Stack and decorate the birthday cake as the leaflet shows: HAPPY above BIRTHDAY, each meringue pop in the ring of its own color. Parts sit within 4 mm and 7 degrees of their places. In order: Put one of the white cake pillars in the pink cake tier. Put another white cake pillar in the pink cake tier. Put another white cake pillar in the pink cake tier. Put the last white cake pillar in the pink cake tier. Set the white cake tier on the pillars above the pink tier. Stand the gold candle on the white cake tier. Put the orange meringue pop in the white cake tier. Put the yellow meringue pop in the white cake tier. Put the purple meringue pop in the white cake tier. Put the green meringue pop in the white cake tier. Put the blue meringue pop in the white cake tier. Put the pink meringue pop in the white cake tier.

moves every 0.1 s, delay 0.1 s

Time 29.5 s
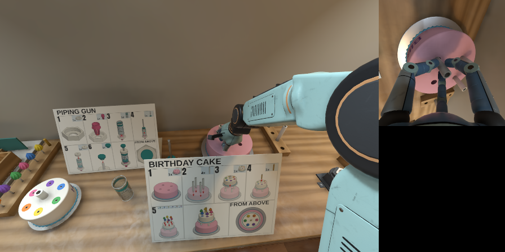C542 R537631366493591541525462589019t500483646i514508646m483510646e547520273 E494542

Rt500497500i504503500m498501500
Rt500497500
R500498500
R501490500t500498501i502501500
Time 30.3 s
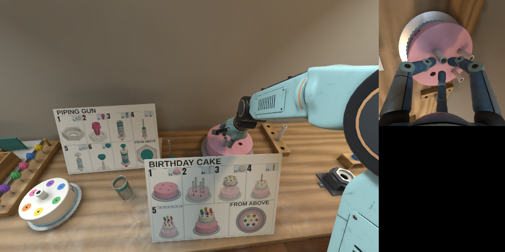C542 R545622365494591541528463588028t500478647i519511646m481511646e549517268 E494542

R548491501500506500500
R550494505500507500500
R550496509500507500500
R549498512501506500500
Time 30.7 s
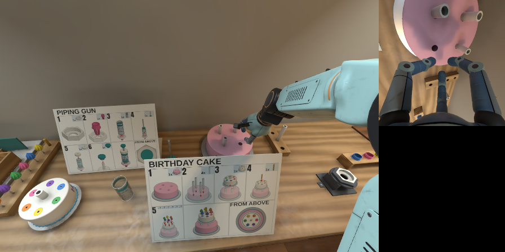C542 R566619368497591541537463585028t500478646i519511646m481511646e553518269 E494542

R548499514501506500500i501500500m499500500
R547499516501506500500
R547499517502507500500
R547499517502507500500
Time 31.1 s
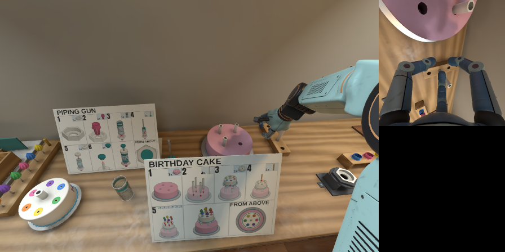C542 R587618375500590543545462581029t500478646i520511646m480511646e560522276 E494542

R547499516502506500500
R547501516503506501500
R545503515503506501500
R537506512502505501500
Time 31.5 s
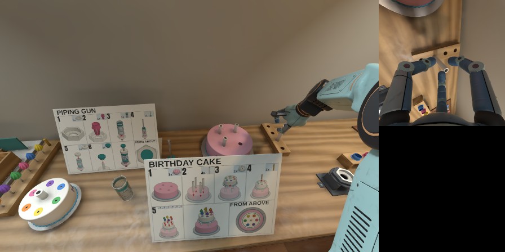C542 R607619382502589545553461575029t500478646i520511646m480511646e569528284 E494542

R527508509501503500500
R514506506501502500500
hold
hold
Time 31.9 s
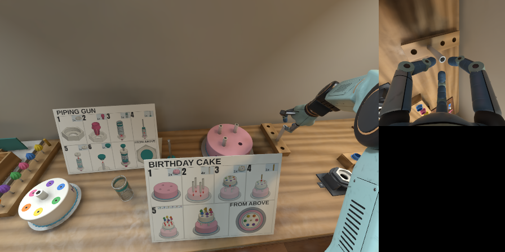C542 R615621385503589546555460573029t500478646i520511646m480511646e573532287 E494542

hold
hold
hold
R501508504
R501515509
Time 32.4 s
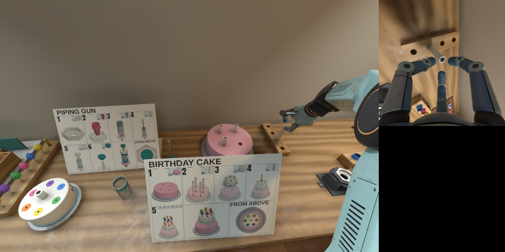C542 R615621385503589546555460573029t500478646i520511646m480511646e573532288 E494542

R501519509501500499500
R501519506
R501517503
R500514502
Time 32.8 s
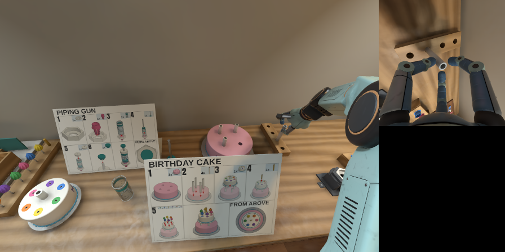C542 R615629388504588547555459573029t500478646i520511646m480511646e575536292 E494542

R500509500
hold
hold
Rt500505500i496498500m504498500
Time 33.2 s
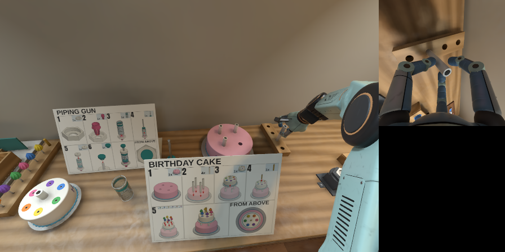C542 R615632388504588547555459573029t500478646i520511646m480511646e575537292 E494542

hold
Rt500505500m504498500
Rt500505500i496498500m504498500
Rt500505500i496498500m504498500
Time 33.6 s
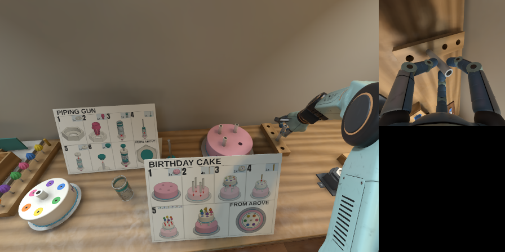C542 R615632388504588547555459573020t500483647i516509646m484509646e575537292 E494542

Rt500505500i496498500m504498500
Rt500502498i497498498m503498498
Rt500507496i491494494m510494494
Rt500511494i485491491m515491491
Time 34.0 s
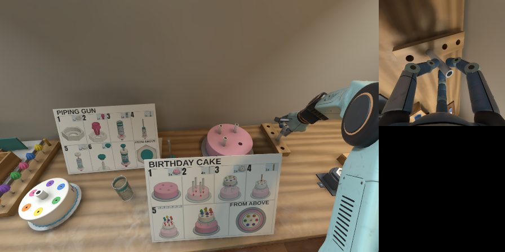C542 R615632388504588547555459573016t500485647i515509647m485509647e575537292 E494542

Rt500512494i484492491m516491491
hold
Ri485493492
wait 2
R500489501
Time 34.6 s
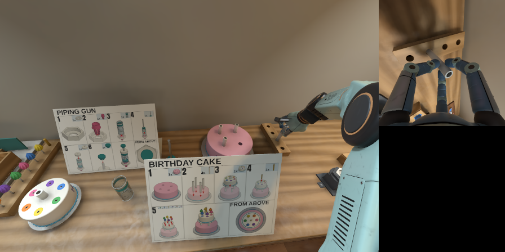C542 R615632388504588547555459573014t500486646i514508646m486508646e575537292 E494542

R499478500
R496471499500499500500
R491469498
R478470493499498500500
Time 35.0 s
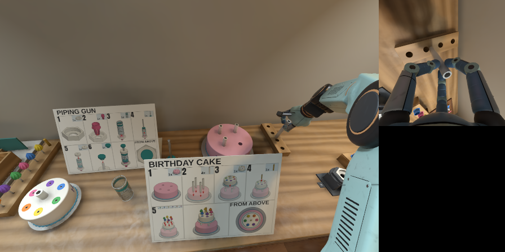C542 R613621388503588547554459573013t500488645i513507645m486508646e572533288 E494542

R464472488498497500500
R457476486498496500500i486494492m516490490
R454479485498496500500
R453483485497496501500
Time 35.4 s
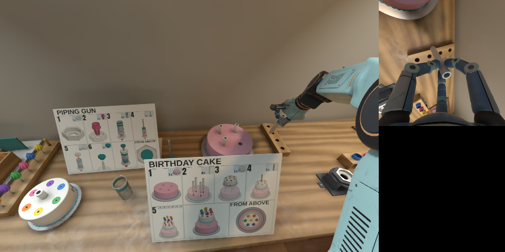C542 R596610382502589545550460577013t500487645i513507645m486508646e563524279 E494542

R452485485497496501500
R451488484498495501500i486495493
R451491484498495500500
R451495484498496500500
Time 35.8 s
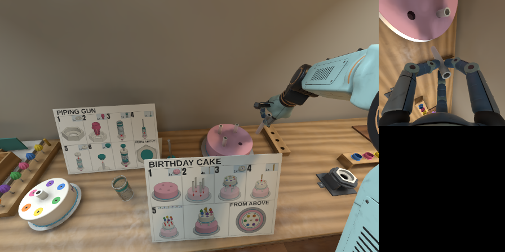C542 R574605374499591542545463581013t500487645i513507645m486508646e555518270 E494542

R454500485498496501500
R463505487498496501500
R475508491498497501500
R488506496
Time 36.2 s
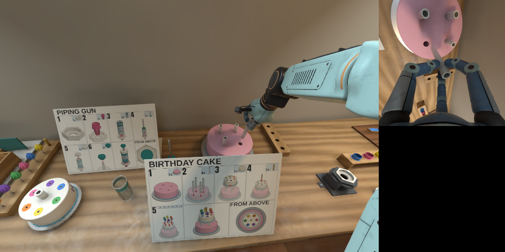C542 R558607369496592540541465584013t500487645i513507645m486508646e551516265 E494542

R496503499
hold
Ri485496493m517491490
hold
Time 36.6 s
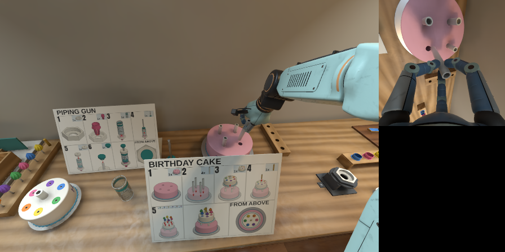C542 R557607368495592540541465584013t500488645i513507645m486508646e551516265 E494542

R500501501497500498500
R499502501494500496500
R499506500493500495500
R499510500495500496500
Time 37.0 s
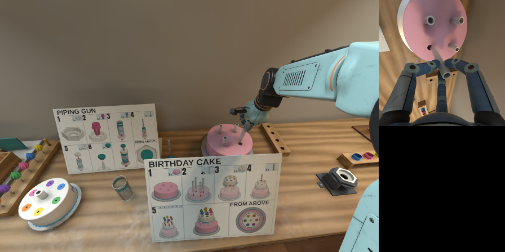C542 R557609368500594533539470587013t500488645i513508645m486508646e551517268 E494542

R500512500497500498500
R500515500
R500522500
R500528500t499509496
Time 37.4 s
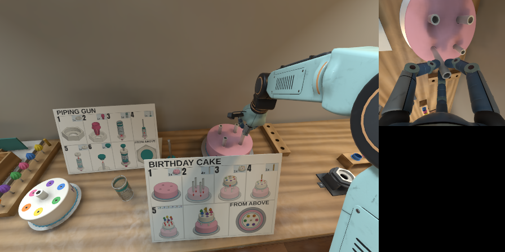C542 R557616368502595531539471588013t500488645i513508645m486508646e551519272 E494542

R500532500
R500532500
R500526499
R500518500
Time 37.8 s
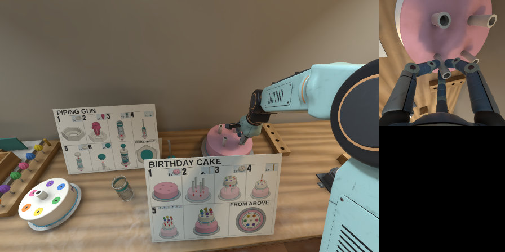C542 R557629368502595530539471588013t500488645i513508645m486508646e551522277 E494542

R500510500
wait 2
Rt500504498i492498497m509495496
Rt500499500i499500500m500499500
Rt500498500i502501500m498501500
Rt500496500i503502500m497502500
